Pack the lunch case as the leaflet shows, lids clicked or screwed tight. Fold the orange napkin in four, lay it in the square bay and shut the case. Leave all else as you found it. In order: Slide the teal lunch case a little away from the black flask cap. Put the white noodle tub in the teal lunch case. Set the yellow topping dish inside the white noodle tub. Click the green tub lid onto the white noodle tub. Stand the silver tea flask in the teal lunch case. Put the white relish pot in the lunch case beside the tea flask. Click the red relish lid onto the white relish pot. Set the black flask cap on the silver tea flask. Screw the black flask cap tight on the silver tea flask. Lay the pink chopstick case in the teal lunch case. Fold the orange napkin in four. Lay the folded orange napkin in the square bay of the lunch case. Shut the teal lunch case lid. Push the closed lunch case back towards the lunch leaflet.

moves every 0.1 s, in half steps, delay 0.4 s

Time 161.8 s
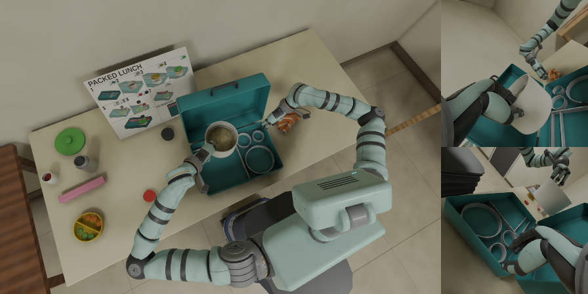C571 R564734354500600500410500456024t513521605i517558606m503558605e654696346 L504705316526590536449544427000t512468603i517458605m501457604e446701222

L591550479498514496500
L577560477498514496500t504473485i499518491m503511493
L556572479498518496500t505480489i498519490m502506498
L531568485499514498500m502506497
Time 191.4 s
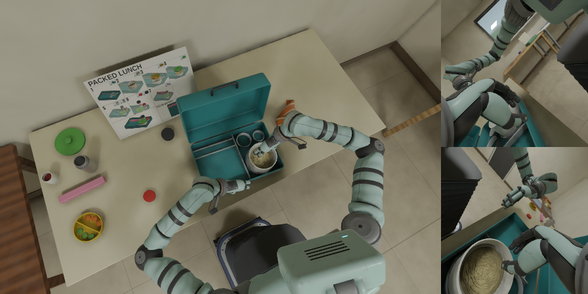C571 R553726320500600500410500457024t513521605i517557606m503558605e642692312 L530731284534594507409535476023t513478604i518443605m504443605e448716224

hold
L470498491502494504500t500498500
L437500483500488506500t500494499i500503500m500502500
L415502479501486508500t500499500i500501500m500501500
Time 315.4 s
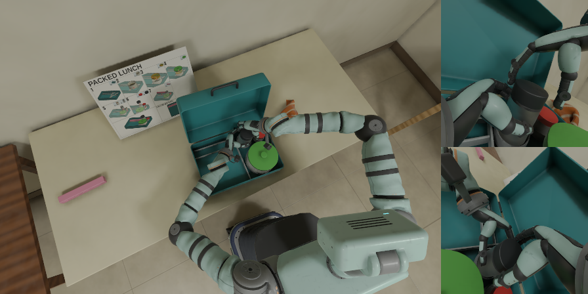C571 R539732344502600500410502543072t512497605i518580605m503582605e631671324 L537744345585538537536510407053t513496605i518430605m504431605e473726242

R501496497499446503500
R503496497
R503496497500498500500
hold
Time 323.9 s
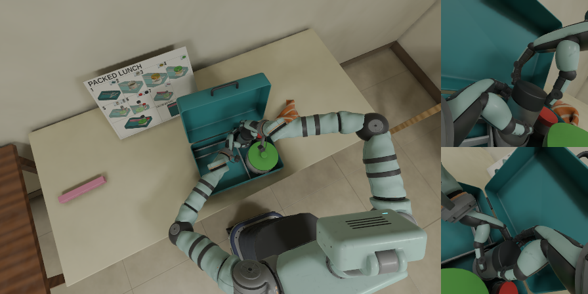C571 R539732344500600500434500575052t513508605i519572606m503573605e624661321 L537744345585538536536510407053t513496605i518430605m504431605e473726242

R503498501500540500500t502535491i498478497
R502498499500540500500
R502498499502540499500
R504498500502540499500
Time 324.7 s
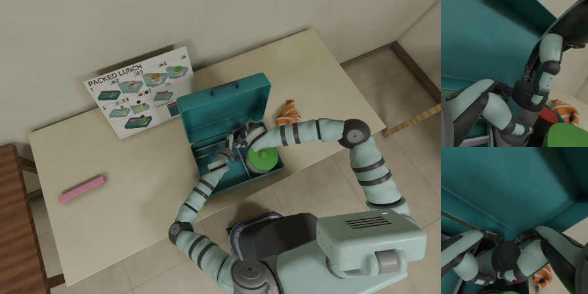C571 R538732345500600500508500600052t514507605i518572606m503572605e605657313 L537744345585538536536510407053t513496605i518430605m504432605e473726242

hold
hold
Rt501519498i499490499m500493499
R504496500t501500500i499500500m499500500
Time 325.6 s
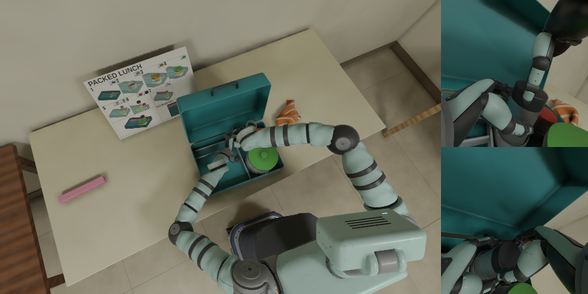C571 R538732345501600500536499593056t513504604i518572606m504573606e597658309 L537744345585538536535510407053t513496605i519430605m504431605e473726242

R505496496498414501500t500494500m500506500
R503496497498414501500t500497500i499504500m500503500
R501496497499418503500i499500500
R502496499501450502500
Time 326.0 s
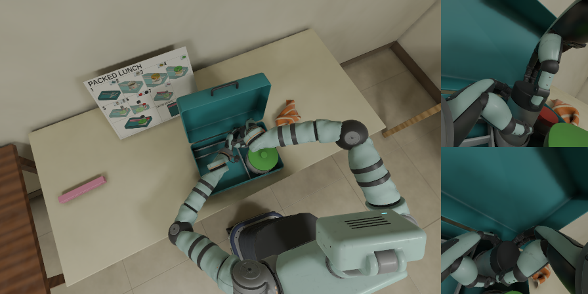C571 R538732345501600501502499600061t513502604i518575606m504576606e604656312 L537744345585538537536510407053t513496605i518430605m504432605e473726242

R504496498501484502500t500501500
hold
hold
hold
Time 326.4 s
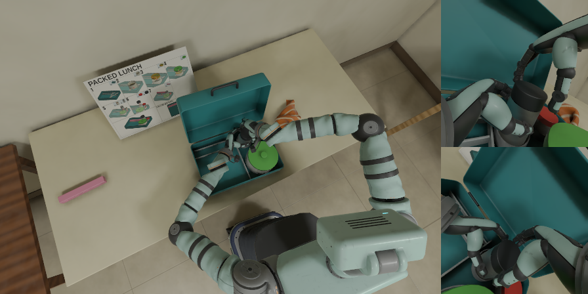C571 R539732345501600501444500583070t513498604i518580606m504580606e622661320 L537744345585538536536510407053t513496605i518430605m504432605e473726242

R502498499
Rt500505500i500497500m500496500
hold
Rt500505500i500497500m500496500
Rt499505500i500497500m500496500
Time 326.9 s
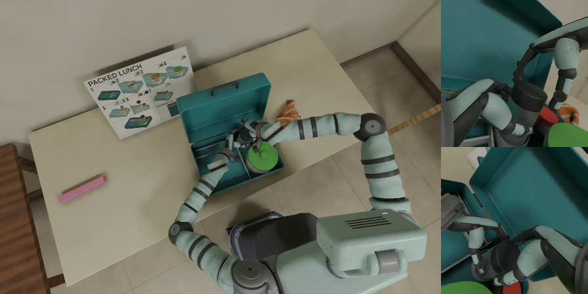C571 R539732345500600501443499582069t513498604i517580606m504580606e622661320 L537744345585538537536510407053t513496605i518430605m504432605e473726242

Rt499505500i500497500m500495500
Rt500505500i500497500m500495500
Rt500499500i500497500m500500499
Rt500501500i500501500m500500499
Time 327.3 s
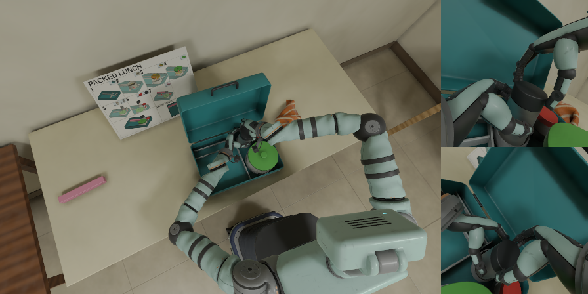C571 R539732345500600501443499582060t513504605i517577606m504576606e622661320 L537744345585538537536510407053t513496605i518430605m504432605e473726242

Rt500513499i500494500m500496499
Rt501527496i500485499m500491499
Rt502536492i500477497m500487498
hold
R501496497500508500500t502535492i499476497m500486498
R501496497500524500500t502535491i499477497
R502496499500536500500e464486487
R502498499500542500500
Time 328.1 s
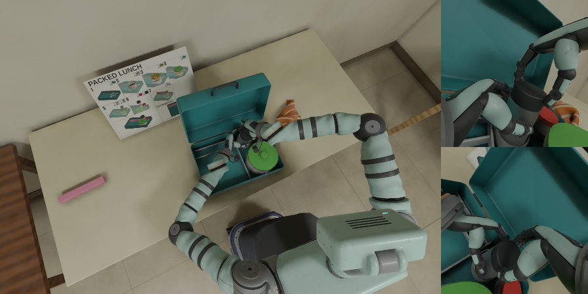C571 R539732345500600501443499582053t513508604i518573605m503573605e622661320 L537744345585538537536509407053t513496605i518430605m504432605e473726242

R502498499500542500500t506535491
R502496499500540500500
R503496501502534499500t509536491
R504496500502524499500
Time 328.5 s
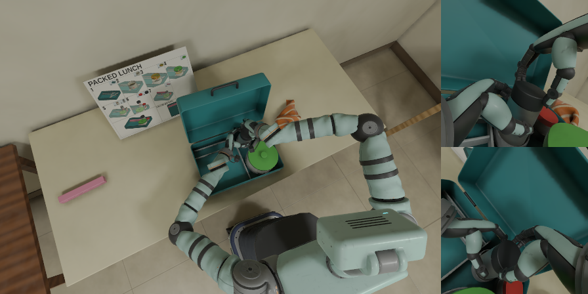C571 R538732345500600500460500592052t510508604i519573606m504573605e616658318 L537744345585538536535509407053t513496605i518430605m504431605e473725242

R504496498500518500500
R504496498500516500500
R504496498500498500500t512536491 L504496498500500500500
hold
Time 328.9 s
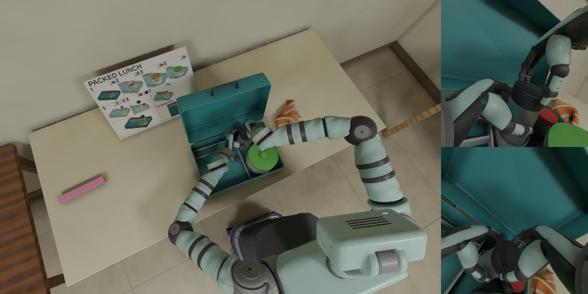C571 R538732345500600500484499599052t509507604i519572606m504572605e611657315 L537744345585538536535509407053t513496605i518430605m504431605e473725243

Rt513536491i496478497
Lt504465493i499523496m500513497
hold
Rt511532493i498481497m500488498 Lt503470495i499520497m500512498
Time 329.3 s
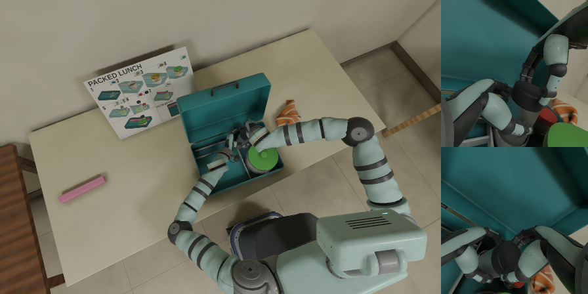C571 R538732344500600501490499600052t508508604i520572606m504572605e609657315 L537744345586538535534509406053t512496605i519430605m504431605e472724243

Rt505514499i499492499m500495499 L501498497t501487500i499508500m500505500
Rt499500500i501500500m500501500 L499496498t500501500i499500500m500500499
R502496499t499499500i500501500 Li500499500m500499500
R502494499t500499500i500502500m500502500 Lt500502500i500499500m500499500
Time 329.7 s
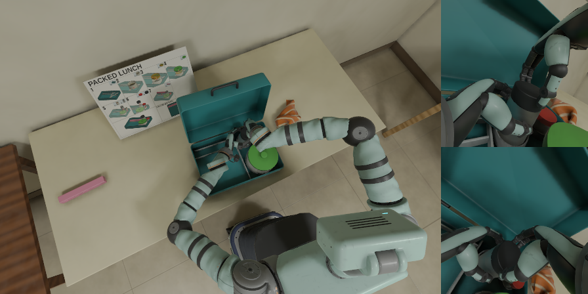C571 R538732344500600501489499599052t509507604i519572606m504572605e610657315 L537744345586538535534509406053t512496604i519430605m504431605e472724243

R502472499t500499500i499502500m500502500 Lt500501500i501498500m500498500
R503446497t501496499i500504500m500504500 Lt500504500i500495500m500495500
R503442497t502490499i499510500m500509500 L490486491498498505500t501506500i500491500m500490500
R504448498t503492500i499508500m500507500 L472472484496496510500t501503500i499493500
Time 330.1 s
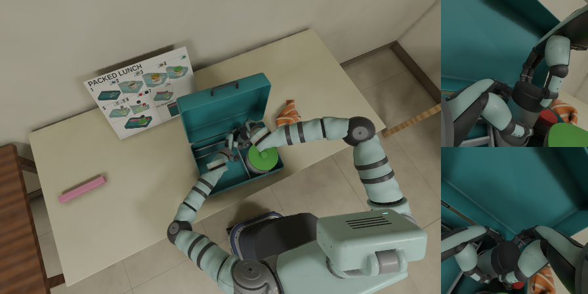C571 R539732345500600500489500599056t509505604i520573605m504574605e610657315 L537744345586538535534509407057t512499604i518428606m504430605e472724243

R501466497t503496501i499503500m500503500 L464462480495496515500
R501486497t502500501i499497500m500499500 L467458477494496518500
L473448472491496521500t500499500
Rt500501500 L480436467488496524500
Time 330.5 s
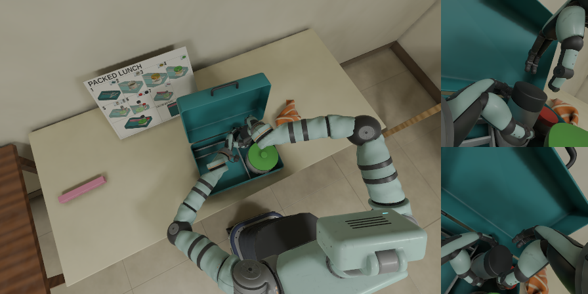C571 R539722345500600500490500599070t510499604i519582606m504580605e612651313 L534742344584541536536509407070t512504604i518421606m504422605e469722241

Rt500501500 L485432465487494527500
R504496498 L488432466487494527500
L491446473491496519500
L495462483493498514500e491452504
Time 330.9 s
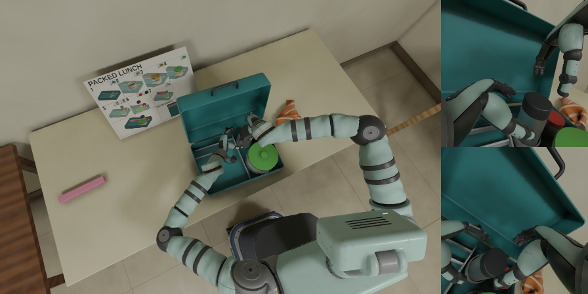C571 R538719344500600500490500599071t512497605i518580606m504581605e612650313 L527734339577552537537509408072t512503604i518419606m504419605e464714238

L498476490496498510500
L500486494
hold
L503494497
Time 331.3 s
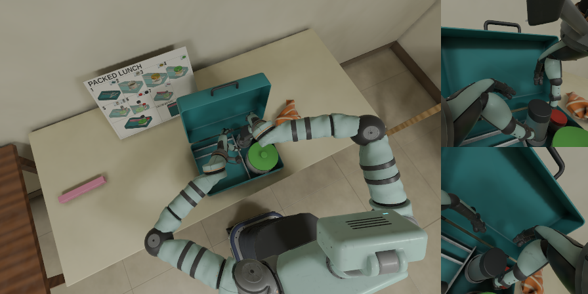C571 R539719344500600500490500599070t512498605i518580606m504581605e612650313 L523722332565568535540509409071t512503604i518419606m504419605e458700237

hold
hold
R524498496500490500500t500501500i500499500m500499500 L472500490496498506500t500497500m500502500
R546498496500480500500t500507500i500494500m500493500 L438506480492498512500t500492500i500506500m500507500
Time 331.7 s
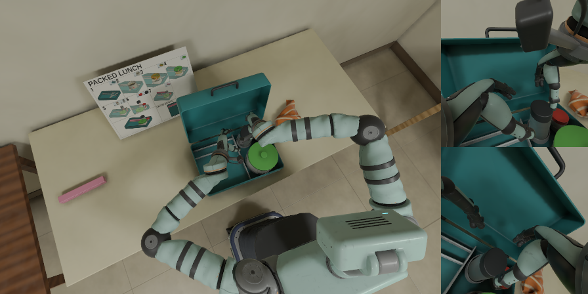C571 R538719345500600500490500599070t512498605i518580606m504581605e612650313 L522719331561571534541509409071t512503604i518419606m504419605e458695237

R560498492500472500500t500512500i500489500m500488500 L418508476491498515500t500488500i500511500m500512500
R570498490500468500500t500511500i500489500m500488500 L406510472489496515500t500494500m500507500
R572498492500466500500t500511500i500489500m500488500 L403514471490496517500t500495500i500503499m500505500
R572498492498466501500t500510500i500489500m500489500 L401516470490498517500t500497500i500503500m500503500
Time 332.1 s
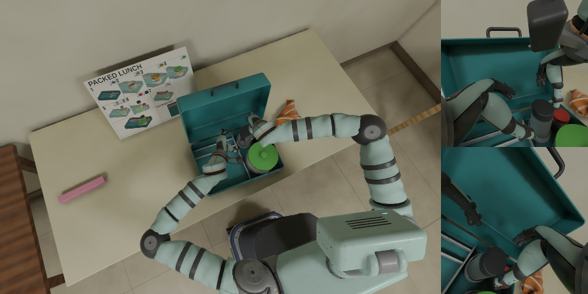C571 R540719344500600500487500599070t512498605i518580606m504581605e615650314 L519719330560573534541508409071t512502604i518419606m504419605e457694235

R570498492498466501500t500509500i500495500m500495500 L403516469488498518500t500495500i500501500m500502500
R570500492499466498500t500502500i500496500m500496500 L401516470488498518500t501487499i500508500m500504499
R570498492499466498500t500503500i500498500e586510488 L403518469490498517500t500498500i500501500m500501500
R570498492497466499500t500504499i500494499m500497499e584510482 L403518469490498517500t500503500
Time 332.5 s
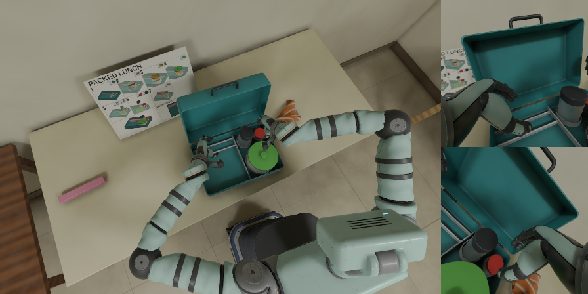C571 R554720343500600501464499593045t513510605i518568606m504567605e634650318 L498723324550581529542506410051t513493604i518429606m504429605e453685223

R569496493498466501500t500502500i500499500m500499500e584516478 L403518471490500517500i500498500
R570496492500466500500e577512472 L403518469488500518500m500499500
R570500492499466498500 L404520466488498518500
R571498494497466499500 L403518469490498517500
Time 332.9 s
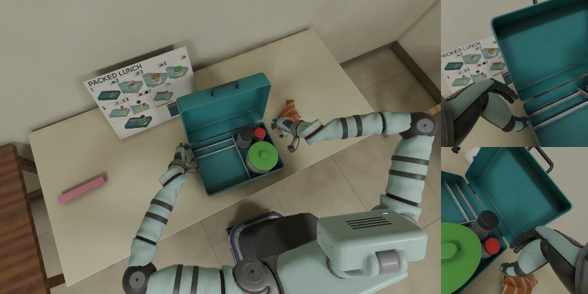C571 R572720341500600501438499578030t513517605i517560606m504560605e660653316 L473728316537590522543504410040t513485604i518433605m504432605e452678212

R573498493498466501500 L403518469490498517500
R572498492498466501500 L402518467491498519500
R572498492499468498500 L402518467489498520500
R569498493499470498500 L404516466488496518500
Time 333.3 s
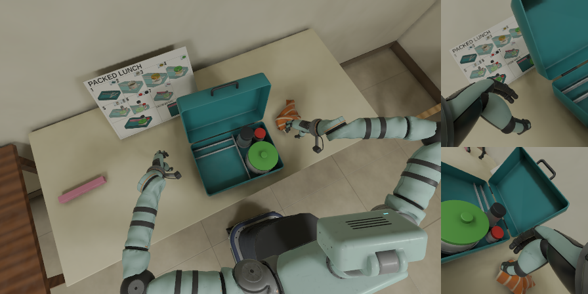C571 R585720340500600501421499562028t513519605i518559606m504559605e674655310 L453733310527595515543502410046t513490604i518431605m504431605e452677209

R554498495497474499500 L404514468490496517500e500508515
R540498496497482499500 L410512470491496519500e499514518
R523498497498490501500 L425508477492494516500e499520518
L447506481494496511500e500514515
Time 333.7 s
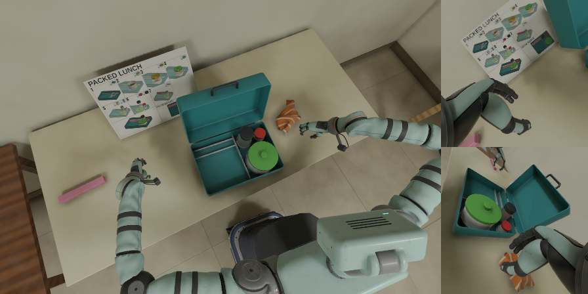C571 R601720338499600501408499540028t513519605i518559606m504559605e688658301 L430737303514599508543501410046t513490604i518431605m504431605e452678209

L471500488
hold
R502498499
hold
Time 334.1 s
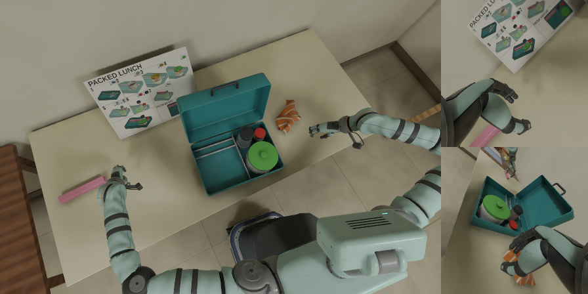C571 R610720337499600500403499526028t513519605i518559606m504559605e694660295 L410741297503600501546499411046t513490604i518431605m504431605e452681211

hold
hold
hold
R501498497
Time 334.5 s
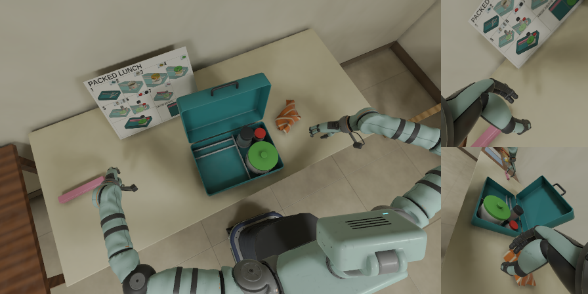C571 R610720337499600500403499526028t513519605i518559606m504559605e694660295 L406741295500600499547500412046t513490604i518431605m504431605e452681212

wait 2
B500501500
B501508500
B504521501
R493496499501500497500 B506535501
B508547501
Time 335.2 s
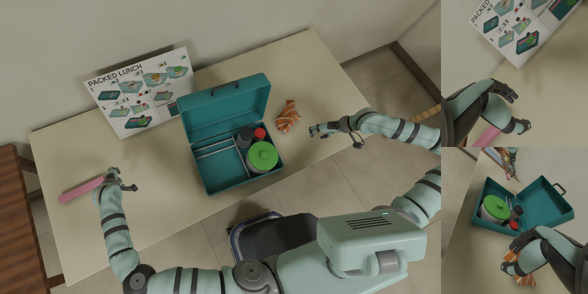C571 R610720337499600499403499526028t513519605i518559606m504559605e693660295 L406741295500600499547500412046t513490604i518431605m504431605e452681212

B509553502
R496496495 B509555502
B509553502
B508546501
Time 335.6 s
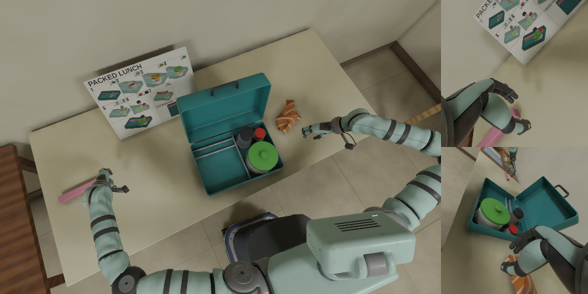C571 R599721336499600500403499525028t513519605i518559606m504559605e684660295 L395741293499600499547500412046t513490604i518431605m504431605e443682211

B506534501
B503520501
hold
hold
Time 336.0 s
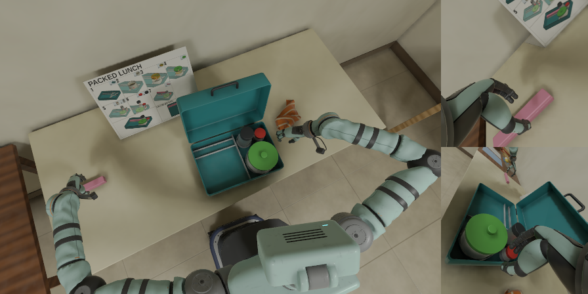C571 R573720331500600500403500525028t513519605i518559606m504559605e660660291 L369742288500600500548500412046t513490604i518431605m504431605e419681206

hold
hold
hold
hold
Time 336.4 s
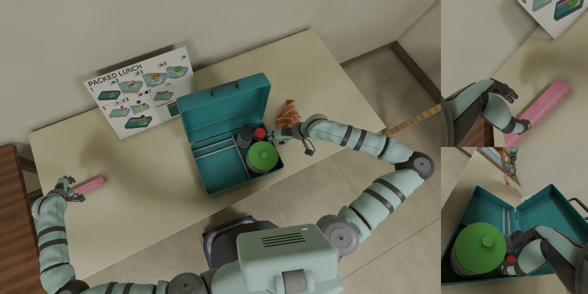C571 R566720330500600500403500525028t513519605i518559606m504559605e650660289 L362742286500600499548500412046t513490604i518431605m504431605e409681203

hold
hold
hold
hold
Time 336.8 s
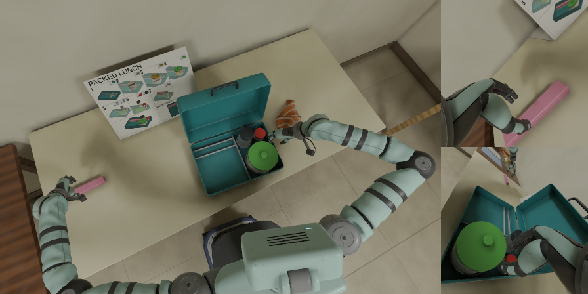C571 R566720331500600500403500525028t513519605i518559606m504559605e650660289 L362742286500600499548499412046t513490604i518431605m504431605e409682204

hold
hold
hold
hold
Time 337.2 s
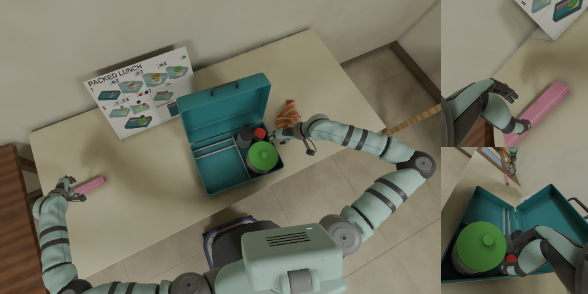C571 R566720330500600500403500525028t513519605i518559606m504559605e650660289 L363741286500600499548500412046t513490604i518431605m504431605e409681204

hold
L500516500
L500534500
L500538500
L500534500
L500526500
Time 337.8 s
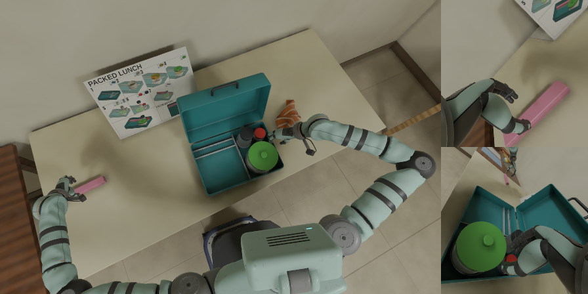C571 R566720330500600500403500525028t513519605i518559606m504559605e650660289 L363742286500600500548500412046t513490604i518431605m504431605e409682204

L502518499
L504512498
L502504499
L501500497
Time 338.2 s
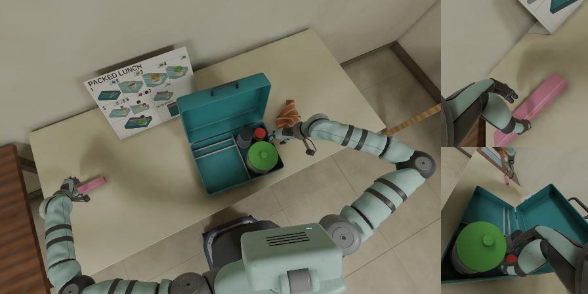C571 R566720331500600500403500525028t513519605i518559606m504559605e650660289 L362750287500600499548499412046t513490604i518431605m504431605e409686205

hold
L502498499
hold
hold
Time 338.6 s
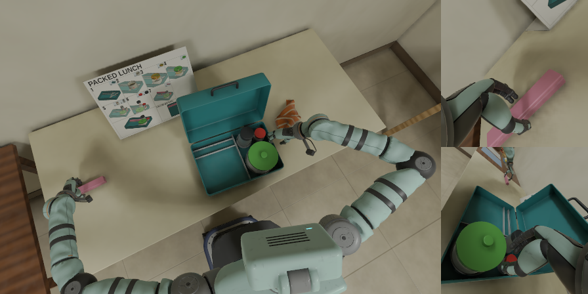C571 R566720330500600500403500525028t513519605i518559606m504559605e650660289 L362754287500600499548500412046t513490604i518431605m504431605e409688206

hold
Lt500494500i500505500m500505500
hold
Li500505500m500505500
Lt500496500i500505500m500505500
Lt500496500i500506500m500505500
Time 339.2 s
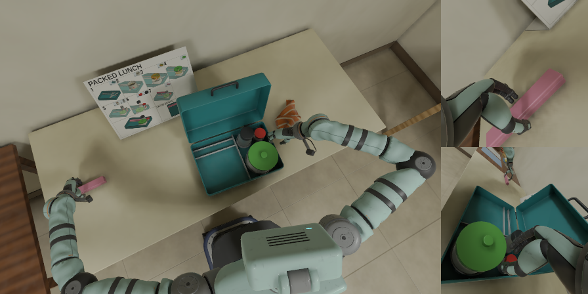C571 R566720330500600500403500525028t513519605i518559606m504559605e650660289 L362754287500600499548500412045t513489604i518432606m504432605e409688206

Li500506500m500505500
Lt500496500i500506500m500505500
Lt500496500i500506500m500505500
Lt500501500i500501500m500505500
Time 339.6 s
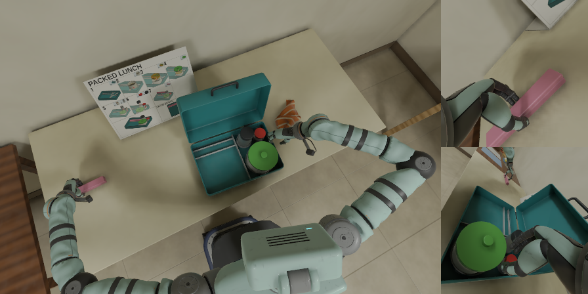C571 R566720330500600500403500525028t513519605i518559606m504559605e650660289 L362754287500600499548500412033t513484604i518438606m504438605e409688206

Lt500496499i500504499m500501499
Lt501490498i500507498m500501499
Lt501483496i500510497m500502498
L503484497m500504498
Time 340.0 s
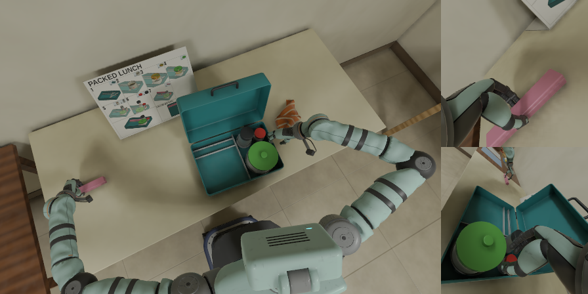C571 R566720330500600500403500525028t513519605i518559606m504559605e650660289 L362754287500600499548500412026t513482605i518443606m504443606e409688206

L503462497i499511497m500505499
L502452499
L502458499m500505499
L502470499t502484496
L501482497
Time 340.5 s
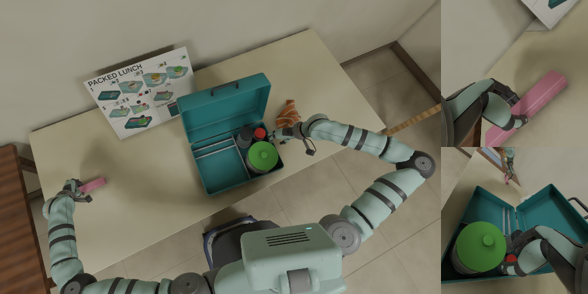C571 R566720331500600500403500525028t513519605i518559606m504559605e650660289 L362752287500600499548499412024t512481604i518444606m504443605e409688206

L502488499
hold
hold
hold
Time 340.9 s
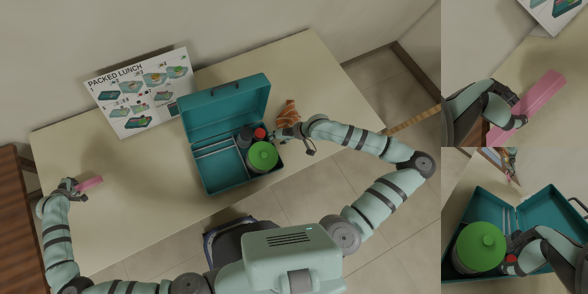C571 R566720330500600500403500525028t513519605i518559606m504559605e650660289 L362745287500600499548500412024t512481604i517444606m504444605e409684205

L533486506503500501500
L564478514504502500500
L584472519505504502500
L594472524505504502500
L601476525505502502500
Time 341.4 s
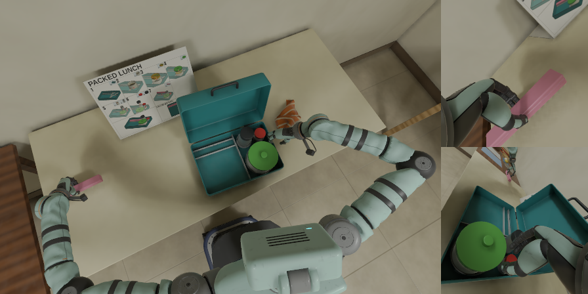C571 R566720330500600500403500525028t513519605i518559606m504559605e650660289 L362744287500600499548500412024t513481604i517444606m504444605e409683205

L604480526504502500500
L602482527504504500500
L602486527505504502500
L601490525507502501500
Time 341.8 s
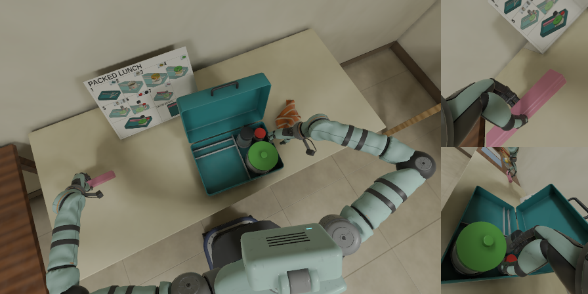C571 R566720330500600500403500525028t513519605i518559606m504559605e650660289 L382739292498600504546504411024t513481604i517444606m504444605e410677200

L603492524506502500500e499516535
L602494527504502500500e500518541
L602496527504504500500
L602496527505504502500
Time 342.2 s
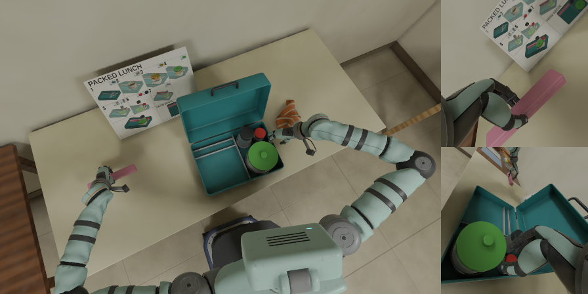C571 R566720331500600500403500525028t513519605i518559606m504559605e650660289 L402736298496600507544508411024t513481604i517444606m504444605e410677201

L600498528505502502500
L599494530504502500500
L600494532504502500500
L600494532505504502500
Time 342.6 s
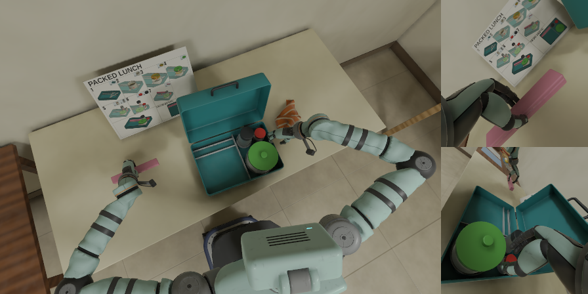C571 R566720331500600500403500525028t513519605i518559606m504559605e650659289 L424736304495599511542512410024t513481604i517444606m504444605e410681209

L599490530506504504500e535526585
L600488532505502502500e542520586
L599488535505502502500e551522585
L598488533505504502500e558520582
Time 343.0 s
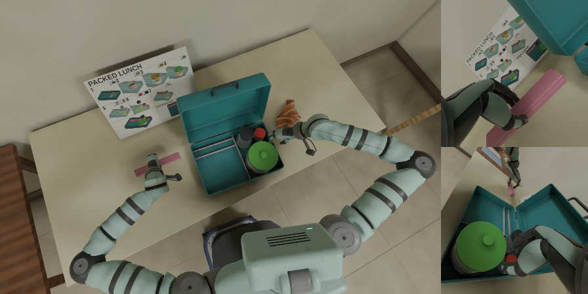C571 R566720331500600500403500525028t513519605i518559606m504559605e650660289 L447735311494599515541516410024t513481604i517444606m504444605e413689224

L596490534505504502500e563518578
L597490535507504501500e569514573
L597490535507504501500
L594498534505504502500
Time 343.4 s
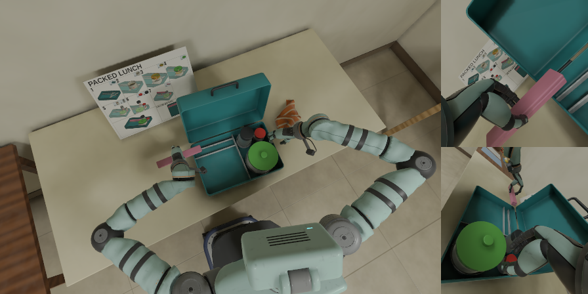C571 R566720331500600500403500525028t513519605i518559606m504559605e650660289 L469734319492598519539521410024t513481604i517444606m504444605e422694243

L587510533505504502500
L559530523
L531546511504502500500
L509548501e513522501
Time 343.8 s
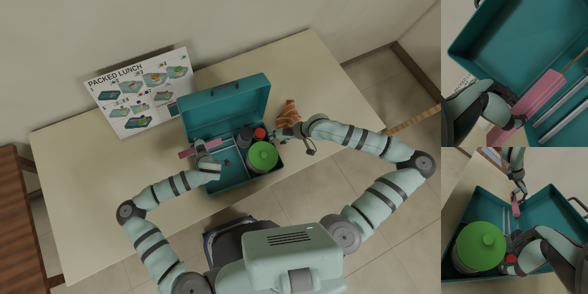C571 R566720331500600500403500525028t513519605i518559606m504559605e650660289 L491732328491597523536525410024t513481604i517444606m504444605e437698260

L498540496
L498524496
L499510498
L499502498
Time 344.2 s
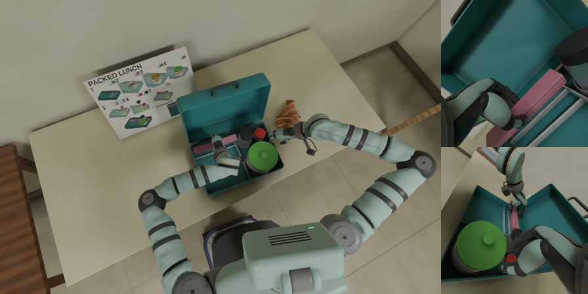C571 R567721331500600500403500525028t513519605i518559606m504559605e650660289 L505740334490596526534528410024t513481604i517444606m504444605e451704267

L498500496
hold
hold
hold
